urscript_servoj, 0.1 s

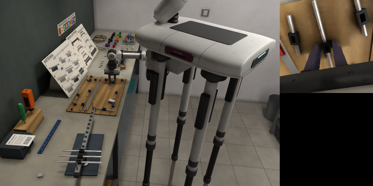R joints 65 81 -93 109 80 -90 -85, 707 -82 22, 1 0 -100, -78 -63 -1, 26. Torso joints 678. Base. Camera -476 970 917, 55 -64 -53, -74 -67 4
servoj([1.1348, 1.4141, -1.6219, 1.8969, 1.4028, -1.5651, -1.4815])
rq_move(195)
set_torso([0.678])
set_base([0.000, 0.000, 0.0000])

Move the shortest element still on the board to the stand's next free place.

servoj([1.1372, 1.4148, -1.6203, 1.8984, 1.4043, -1.5668, -1.4827])
rq_move(255)
set_base([0.000, 0.000, -0.0001])
